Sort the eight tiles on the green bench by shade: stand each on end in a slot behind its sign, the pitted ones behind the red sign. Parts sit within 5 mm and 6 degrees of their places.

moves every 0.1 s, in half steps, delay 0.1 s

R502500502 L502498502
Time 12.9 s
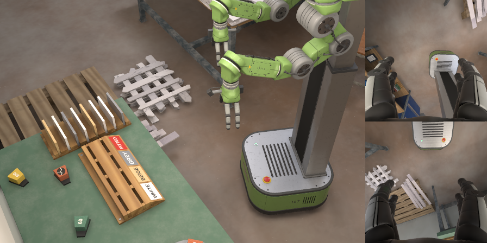C547 R527829660500600500511500401126t518426647i518574647m482574647r482426647e591794693 L530829567500600500489500599126t518574647i518426647m482426647r482574647e598792594

hold
R498500504502498502500
R495500510504496506500 L502500500
R489500517508494508500
R483500523513490509500
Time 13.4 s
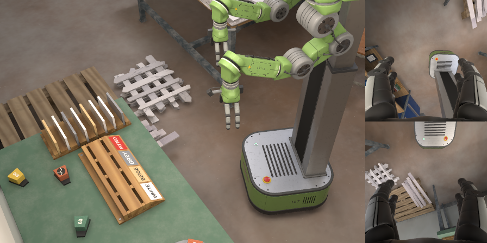C547 R525829662497600504514504401126t518426647i518574647m482574647r482426647e591795693 L530829567500600500489500599126t518574647i518426647m482426647r482574647e598792594

R475500529515486513500e504498502
R470498534517484517500e506498504
R462496536521482521500e506500502
R456492538523480523500e506502502
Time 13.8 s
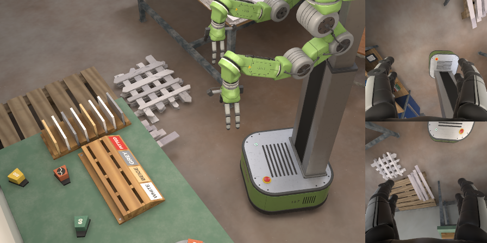C547 R517829670484598515524519405126t518426647i518574647m482574647r482426647e592794694 L530829567500600500489500599126t518574647i518426647m482426647r482574647e598792594

R450486537525478527500e506502504
R444478535528474529500e508504504
R438470531530472532500e508504504
R433464526530470534500e510502505
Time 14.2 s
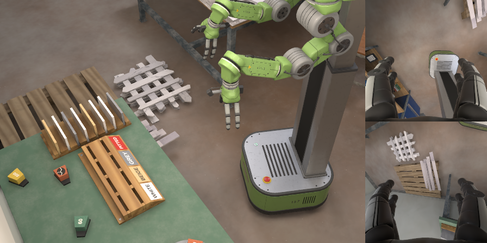C547 R504824678461587529535543417126t518426647i518574647m482574647r482426647e593795694 L530829567500600500489500599126t518574647i518426647m482426647r482574647e598792594

R431456516530468536500e510502505
R428446506532464540500e512504505
R428438494532462542500e512504507
R433430481530460544500e512504507
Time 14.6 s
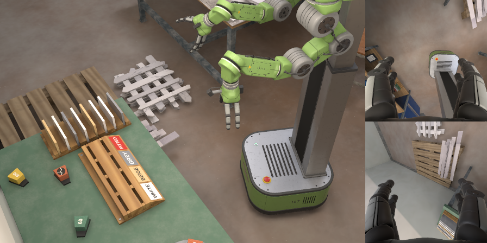C547 R487813679431565533538571440126t518426647i518574647m482574647r482426647e594795695 L530829567500600500489500599126t518574647i518426647m482426647r482574647e598792594

R438424467530458546500e514504507
R447418453530458546500e512504507
R459414442528456547500e512504507
R471410435531456548500e514504507
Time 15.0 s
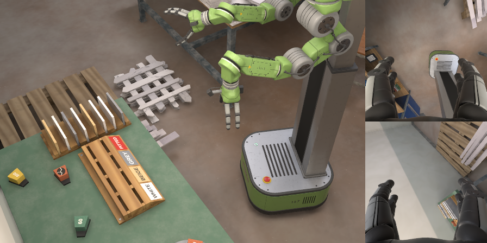C547 R474795669407532518526592469126t518426647i518574647m482574647r482426647e596795696 L530829567500600500489500599126t518574647i518426647m482426647r482574647e598792594

R482406433533458552500e512504507
R495400436537462554500e510506507
R505388446545468558500e508506506
R516386453555474561500e504506504
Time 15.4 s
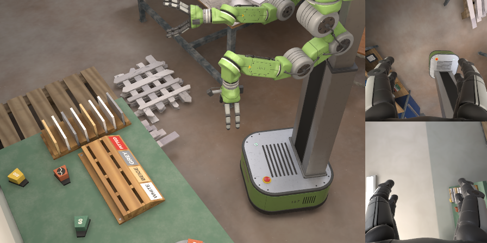C547 R471771655400492495492600501126t518426647i518574647m482574647r482426647e598796697 L530829567500600500489500599126t518574647i518426647m482426647r482574647e598792594

R525398449563476561500e502506502
R535422440567478555500e502508500
R539450436567478547500
R537476436566480539500
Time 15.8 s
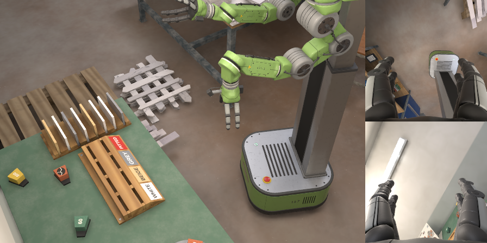C547 R478753641413464467452578541126t518426647i518574647m482574647r482426647e598796697 L530829567500600500489500599126t518574647i518426647m482426647r482574647e597792594

R535500440564482531500
R531518446561484525500e498506500
R524530455557486519500e496510498
R518540465553488513500e496508498
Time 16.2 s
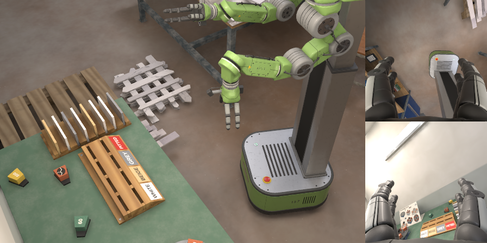C547 R484757628425470442434542562126t518426647i518574647m482574647r482426647e598797697 L530829567500600500489500599126t518574647i518426647m482426647r482574647e597792594

R515542475547490510500e498504500
R509542484540494508500e498504500 Le500498500
R507536490532496504500e498500500
R506530496526496503500e500500500
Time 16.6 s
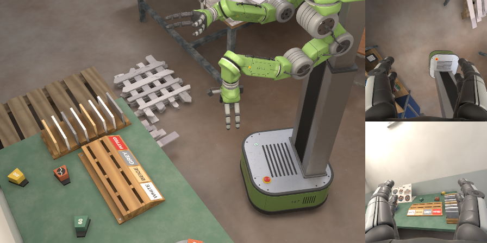C547 R486767623429485431429518568126t518426647i518574647m482574647r482426647e598798697 L530829567500600500489500599126t518574647i518426647m482426647r482574647e597792594

R506522498520498501500e500500500
R504512500512498501500
hold
hold
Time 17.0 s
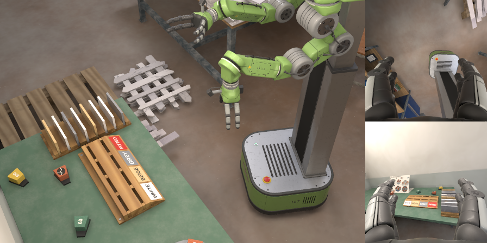C547 R487770623431491429428510569126t518426647i518574647m482574647r482426647e598798697 L530829567500600500489500599126t518574647i518426647m482426647r482574647e597792594

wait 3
R504498502
R506498502
hold
hold
